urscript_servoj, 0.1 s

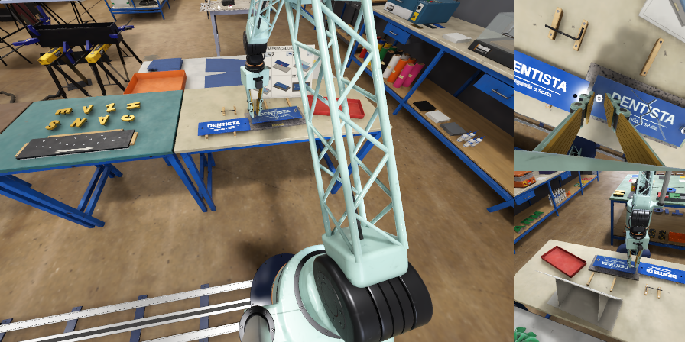R joints -5 47 87 0 46 169, 899 82 954, 0 0 -100, 27 -96 0, 27. Torso joints 146. Base. Camera 52 199 1565, 57 -9 -81, -15 -99 0
servoj([-0.0931, 0.8157, 1.5219, 0.0040, 0.8055, 2.9578])
rq_move(216)
set_torso([0.146])
set_base([0.000, 0.000, 0.0000])

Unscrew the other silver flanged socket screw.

servoj([-0.0943, 0.8162, 1.5210, 0.0039, 0.8060, 2.9503])
rq_move(255)
set_base([0.000, 0.000, -0.0001])
